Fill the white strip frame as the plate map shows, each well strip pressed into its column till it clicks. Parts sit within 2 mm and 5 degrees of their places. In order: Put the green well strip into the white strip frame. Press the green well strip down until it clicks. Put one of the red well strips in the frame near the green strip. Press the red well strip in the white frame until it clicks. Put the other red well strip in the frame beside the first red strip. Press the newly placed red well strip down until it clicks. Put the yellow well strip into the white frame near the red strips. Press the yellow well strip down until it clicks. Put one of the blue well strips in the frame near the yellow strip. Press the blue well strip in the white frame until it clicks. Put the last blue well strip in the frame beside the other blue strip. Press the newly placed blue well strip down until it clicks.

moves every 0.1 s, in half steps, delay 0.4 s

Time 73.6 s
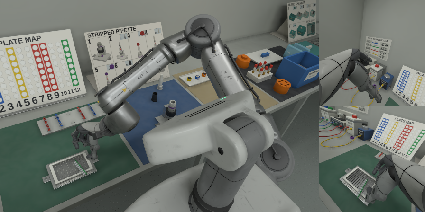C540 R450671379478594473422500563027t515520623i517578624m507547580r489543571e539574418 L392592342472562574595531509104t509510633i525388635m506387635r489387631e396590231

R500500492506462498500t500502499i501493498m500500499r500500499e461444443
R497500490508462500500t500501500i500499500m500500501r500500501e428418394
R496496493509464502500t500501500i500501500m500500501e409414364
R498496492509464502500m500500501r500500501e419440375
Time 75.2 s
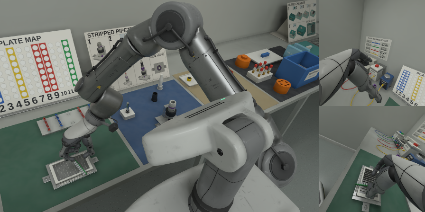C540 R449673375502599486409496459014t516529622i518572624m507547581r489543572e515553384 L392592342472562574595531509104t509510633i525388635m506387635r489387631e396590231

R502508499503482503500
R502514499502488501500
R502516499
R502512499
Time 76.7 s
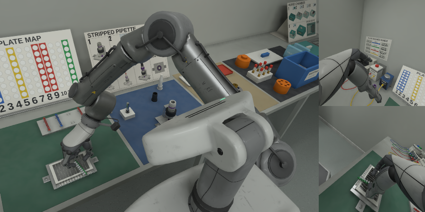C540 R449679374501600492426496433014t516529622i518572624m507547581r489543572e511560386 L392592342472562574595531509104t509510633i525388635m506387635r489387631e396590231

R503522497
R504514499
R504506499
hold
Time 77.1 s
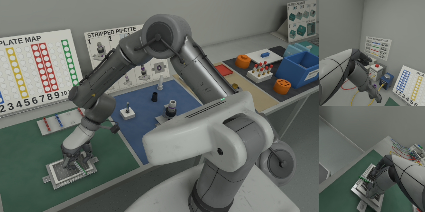C540 R448682374501600492426495433014t516529622i518572624m507547581r489543572e510562387 L392592342472562574595531509104t509510633i525388635m506387635r489387631e396590231

R501500498
hold
hold
hold
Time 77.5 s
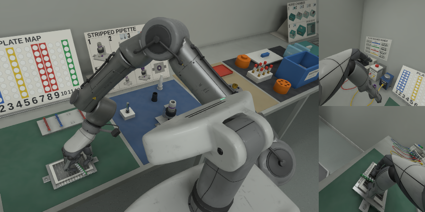C540 R448685374501600491426494433014t516529622i518572624m507547581r489543572e510565390 L392592342472562574595531509104t509510633i525388635m506387635r489387631e396590231

R504496501
hold
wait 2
Rt500503500i500497500
Rt501505500i501495500
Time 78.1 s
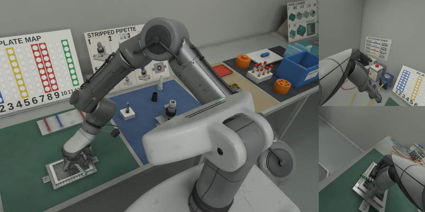C540 R448685374501600491426494433014t516529622i518572624m507547581r489543572e510565390 L392592342472562574595531509104t509510633i525388635m506387635r489387631e396590231

hold
Rt501505500i501495500
Rt501505500i500495500
Rt501505500i500495500
Rt501505500i500495500
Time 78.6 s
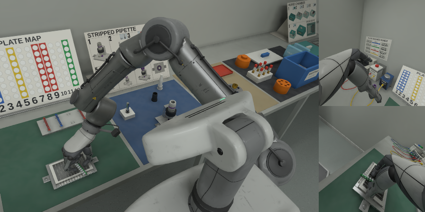C540 R448685374501600491426494433009t517533622i518569624m507547580r489543572e510565390 L392592342472562574595531509104t509510633i525388635m506387635r489387631e396590231

Rt501505500i501495500
Rt500502499i500498498m500500499r500500499
Rt500504498i501495497m500500497r500500497
R502496499t500504498m500500496
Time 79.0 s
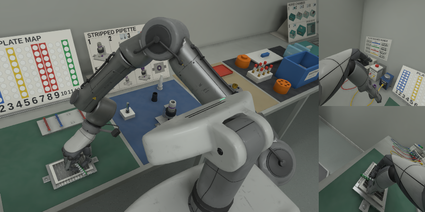C540 R448685374501600491426494433001t518538622i519563624m507547580r489543572e510565390 L392592342472562574595531509104t509510633i525388635m506387635r489387631e396590231

R502492499t501506498r500500497
R504488499t500506498m500500497r500500497
R504484499t500505498m500500497r500500497
R502480499m500500497r500500497
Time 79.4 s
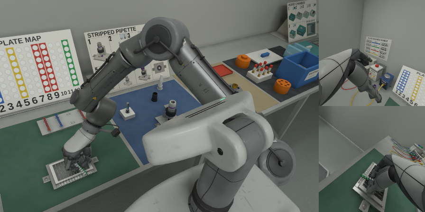C540 R448685374501600491426494433000t518539622i519562623m507547578r489543570e510565390 L392592342472562574595531509104t509510633i525388635m506387635r489387631e396590231

R502478499m500500497r500501497
R502480499
R502482499m500500497r500501498
R502486499
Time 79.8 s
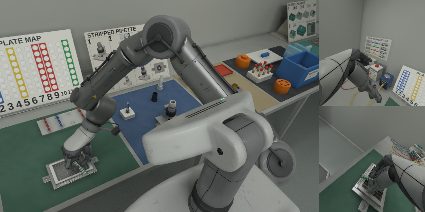C540 R449683374500600491426494433000t518539622i519562623m507547574r489543566e511563389 L392592342472562574595531509104t509510633i525388635m506387635r489387631e396590231

Rm500501498r500501498
hold
hold
R502498501500502500500
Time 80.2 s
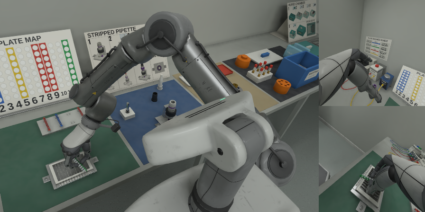C540 R448679374500600491426494433000t518539622i519562623m507547571r489545563e512561388 L392592342472562574595531509104t509510633i525388635m506387635r489387631e396590231

R502498501500508500500
R503498503500514500500
R503498503500518500500
R503498503502524501500
R503498503502530501500
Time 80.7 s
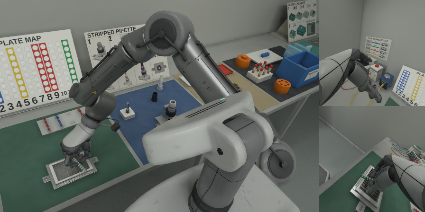C540 R448679374501600491426495433000t518539622i519562623m507548570r489546562e512560387 L392592342472562574595531509104t509510633i525388635m506387635r489387631e396590231

R504498505500536500500
R504498507500540500500
R504500505501540502500
R503498503502540501500
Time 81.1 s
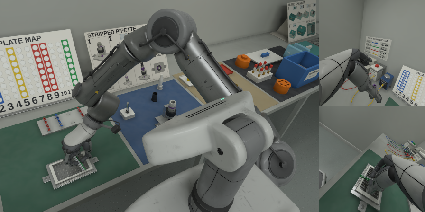C540 R448678375499600492418495443000t518539622i519562624m507548570r489546562e514559388 L392592342472562574595531509104t509510633i525388635m506387635r489387631e396590231

R502498506502540501500
R501498504500540500500
R503500503500540500500e541548572
R503500503500540500500
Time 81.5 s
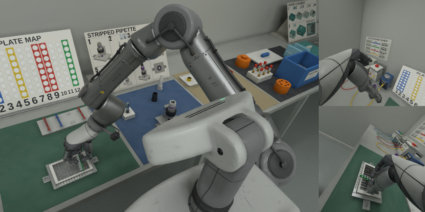C540 R448679376497600492406495467000t518539622i519562623m507548570r489546562e518558392 L392592342472562574595531509104t509510633i525388635m506387635r489387631e396590231

R504498505501540502500
R502496506502540501500
R501498504502540499500
R502500501502540499500
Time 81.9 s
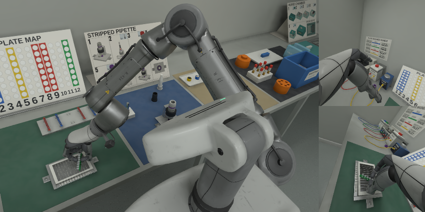C540 R448679377495600494400495496000t518539622i519562623m507548570r489546562e525563403 L392592342472562574595531509104t509510633i525388635m506387635r489387631e396590231

R501500504502540499500e476510490
R503498503502540499500
R502498501502540499500
R502498501502540499500
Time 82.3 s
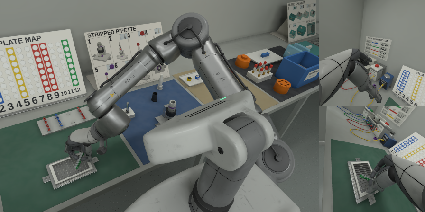C540 R448678378494600496403495524000t518539622i519562623m507548570r489546562e529572411 L392592342472562574595531509104t509510633i525388635m506387635r489387631e396591230

R501500504502540499500
R501498504502540499500
R501498504502540499500
R501498504502540499500
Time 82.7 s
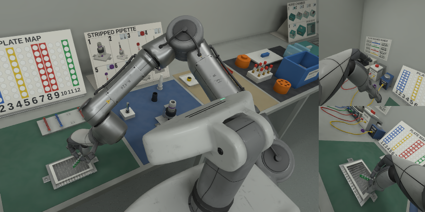C540 R448678379494600499414495551000t518539622i519562623m507548570r489546562e525573409 L392592342472562574595531509104t509510633i525388635m506387635r489387631e396590231

R501500504502540499500
R501498504500540500500
R501498504500540500500
R501498504502540499500
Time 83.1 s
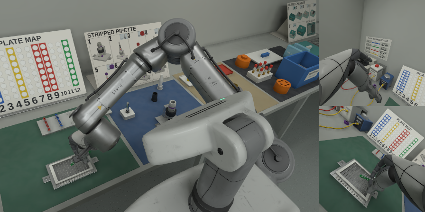C540 R448678380494600501432495573000t518539622i519562623m507548570r489546562e519574405 L392592342472562574595531509104t509510633i525388635m506387635r489387631e396590231

R501500504502542499500
R501500504500540500500
R501500504499540498500e476510480
R502498506501540498500
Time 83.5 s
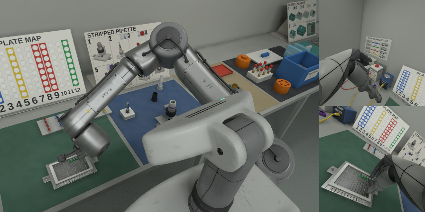C540 R448678381495600503456495590000t518539622i519562623m507548570r489546562e514576401 L392592342472562574595531509104t509510633i525388635m506387635r489387631e396590231

R501498504501540498500
R502500506500540500500
R502500506500538500500
R502498508500536500500
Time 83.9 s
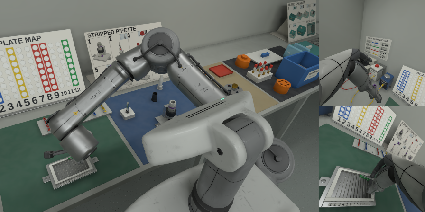C540 R448679382496600504484495599000t518539622i519562623m507548570r489546562e508578398 L392592342472562574595531509104t509510633i525388635m506387635r489387631e396590231

R502500506500532500500
R502502506500526500500
R502506508500516500500
R501510510500508500500
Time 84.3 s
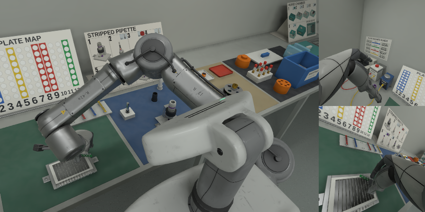C540 R447679384498600505512495599000t518539622i519562623m507548570r489546562e504582395 L392592342472562574595531509104t509510633i525388635m506387635r489387631e396590231

R502512508
R503510503
R502506499
hold
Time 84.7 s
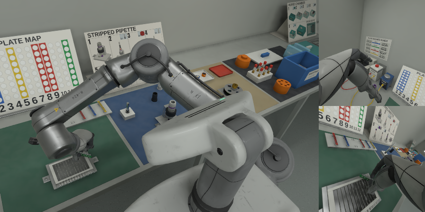C540 R447680385500600505530495595000t518539622i519562623m507548570r489546562e502585394 L392592342472562574595531509104t509510633i525388635m506387635r489387631e396590231

hold
hold
R502506501
R502512501
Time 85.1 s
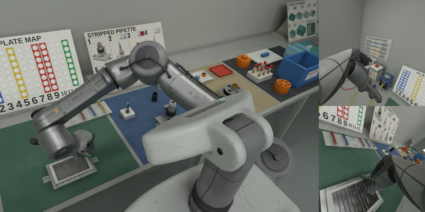C540 R447682386500600505532495595000t518539622i519562623m507548570r489546562e502587394 L392592342472562574595531509104t509510633i525388635m506387635r489387631e396590231

R502514499
R502508499
R502504499
R502504499
hold
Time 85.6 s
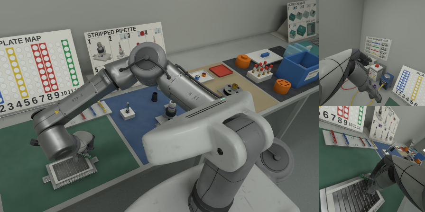C540 R447683386500600505532495595000t518539622i519562623m507548570r489546562e502588394 L392592342472562574595531509104t509510633i525388635m506387635r489387631e396590231

hold
R502498499
Rt501506498i500497500
hold
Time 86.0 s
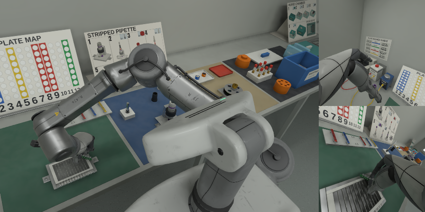C540 R447684386500600505532495595000t518539622i519562623m507548570r489546562e501589394 L392592342472562574595531509104t509510633i525388635m506387635r489387631e396590231

hold
hold
hold
hold
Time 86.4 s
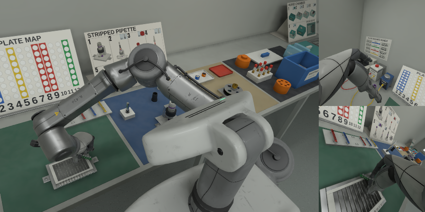C540 R447684386500600505532495595000t518539622i519562623m507548570r489546562e501589394 L392593342472562574595531509104t509510633i525388635m506387635r489387631e396590231

hold
Rt501504499
Rt500501500i500499500
Rt500499500i500501500
hold
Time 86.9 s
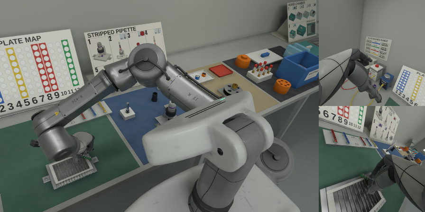C540 R447684386500600505532495595000t518539622i519562624m507548570r489546562e501588394 L392592342472562574595531509104t509510633i525388635m506387635r489387631e396590231

Rt500499500i500502500
R502498499t500498500i500502500
Rt499496500i499504500
Rt499494500i499506500m500499504r500499503
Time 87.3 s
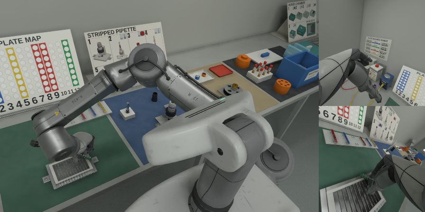C540 R447684386500600505532495595000t518539622i519562623m507548570r489546562e501588394 L392592342472562574595531509104t509510633i525388635m506387635r489387631e396590231

Rm500500506r500499506
Rm500499507r500499506
Rm500500506r500499506
R504496499m500500504r500499504
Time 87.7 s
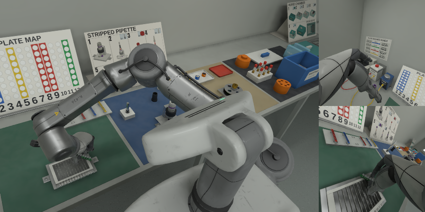C540 R447684386500600505532495595005t517536622i518566623m507548570r489545562e501589394 L392592342472562574595531509104t509510633i525388635m506387635r489387631e396590231

R504490499
R504480499m500500502
R502472499r500500501
R502472499
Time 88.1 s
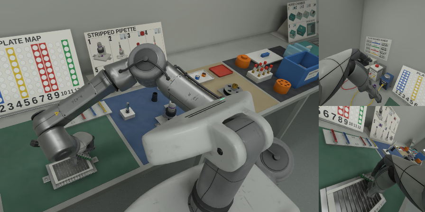C540 R447684386500600505532495595010t517532622i518570624m507547578r489544569e501588394 L392592342472562574595531509104t509510633i525388635m506387635r489387631e396590231

R502478499
R504486499
R504490499
hold
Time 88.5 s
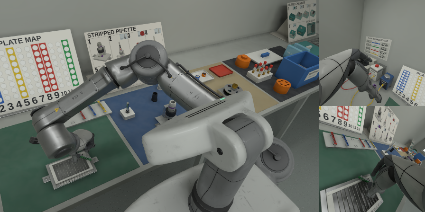C540 R447680386500600505532495595010t517532622i518570624m507547580r489543571e502586394 L392592342472562574595531509104t509510633i525388635m506387635r489387631e396590231

R502496499
hold
hold
hold
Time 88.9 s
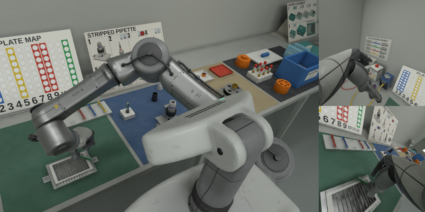C540 R447678386500600505532495595010t517532622i518570624m507547580r489543571e503584394 L392592342472562574595531509104t509510633i525388635m506387635r489387631e396590231

Rt499496504i499506506
Rt497484511i498520512
Rt494469512i498529511
Rt494465506i500531504
Rt496475500i501519500
Ri501512498
Rt499494499i500505499
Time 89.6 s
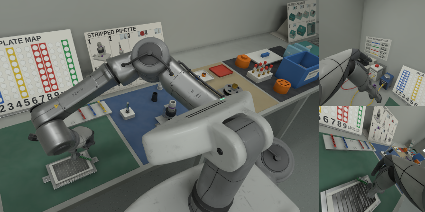C540 R447678386500600505532495595020t515527627i517578631m507547580r489543571e503584394 L392592342472562574595531509104t509510633i525388635m506387635r489387631e396590231

hold
hold
hold
R502490499500498500500t501506501i500497501
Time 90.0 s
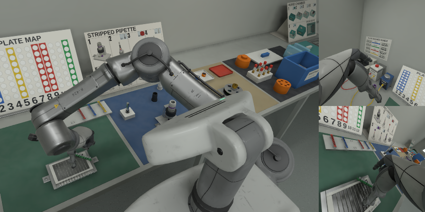C540 R447678386500600505532495595069t509493633i517610635m507547580r489543571e503584394 L392592342472562574595531509104t509510633i525388635m506387635r489387631e396590231

R502482499499496498500i500495501
R502484499499490496500
R502492499498484492500t500504501i500496501
R502496499497478490500t500515502i500486503m500500497r500500498
R501496498499472488500t500502500i500496501m499500500r500500499
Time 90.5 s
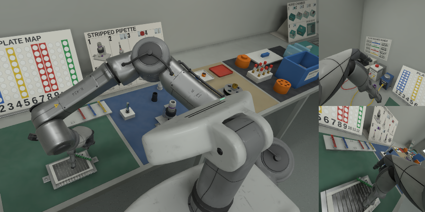C540 R447677386500600505531495595070t509493634i516611635m507547580r489543571e503584394 L392593342472562574595531509104t509510633i525388635m506387635r489387631e396590231

R501496498498468486500t499508501i500490501m500500498r500500498
R499494498499466484500t499513500i500485500m500500497r500500497
R499494498499464484500t499494498i500507498m500500501r500500501
R499496496499464484500
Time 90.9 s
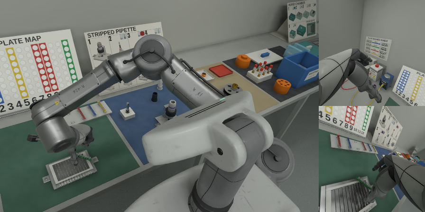C540 R447675386505600504518495598054t511503636i516600637m507547579r489543571e504582395 L392592342472562574595531509104t509510633i525388635m506387635r489387631e396590231

R499496496501466483500t498486498
R500498494504466484500
R500498494504464484500
R500498494504464484500
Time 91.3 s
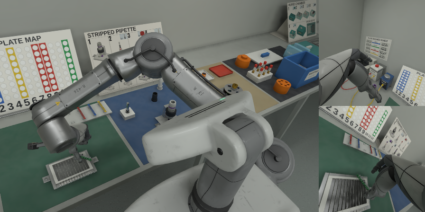C540 R447674386516599506493495600050t511506635i516596637m507547578r489543569e505580394 L392592342472562574595531509104t509510633i525388635m506387635r489387631e396590231

R501500496506466486500
R503500495506466486500
R502500493509464487500
R500502494509464487500
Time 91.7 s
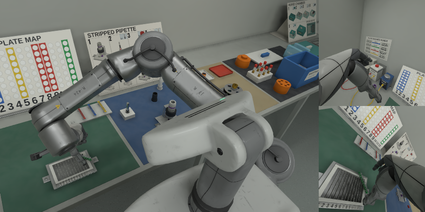C540 R447674385525596513468495595064t510496634i516606635m507547580r489543571e504579393 L392592342472562574595531509104t509510633i525388635m506387635r489387631e396590231

R501502496509464487500
R503502495511466487500
R505502495511466488500
R505502495512464490500
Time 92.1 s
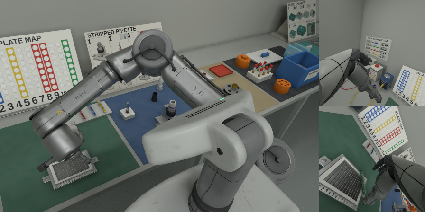C540 R447675385530592526444495583064t510496634i516606635m507547580r489543571e504577391 L392592342472562574595531509104t509510633i525388635m506387635r489387631e396590231

R503502495512464490500
R503502495514466490500
R505504495514466492500
R505504496513468494500
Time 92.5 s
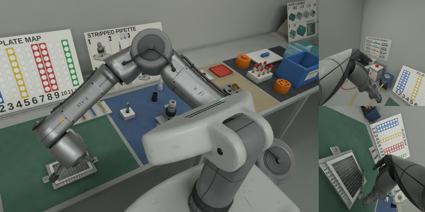C540 R447675385530587540425495566064t510496634i516606635m507547580r489543571e503575388 L392592342472562574595531509104t509510633i525388635m506387635r489387631e396590231

R505502496511472495500e501502502
R503502497510478497500e502514516
R504504499508484498500
R504506499506490498500
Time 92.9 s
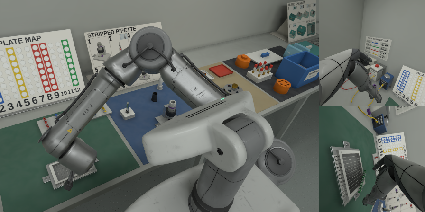C540 R447676384524580555411495545064t510496634i516606635m507547580r489543571e502572385 L392593342472562574595531509104t509510633i525388635m506387635r489387631e396590231

R503508497
R501508498
hold
R502502501
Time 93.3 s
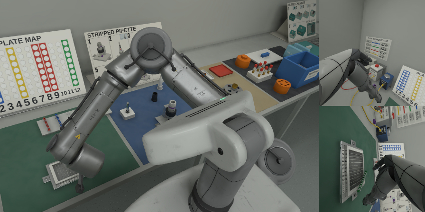C540 R447677385517576563405495531064t510496634i516606635m507547580r489543571e503573387 L392592342472562574595531509104t509510633i525388635m506387635r489387631e396590231

hold
hold
hold
R504510499496500501500
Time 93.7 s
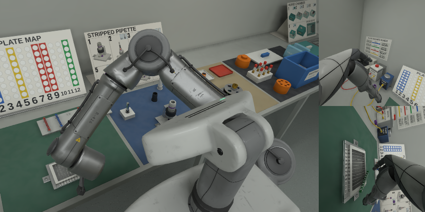C540 R447678384517575564405495530064t510496634i516606635m507547580r489543571e502574386 L392592342472562574595531509104t509510633i525388635m506387635r489387631e396590231

R502522499494500502500
R502526499494500502500
R501520498
R503512497497498503500
R502506499
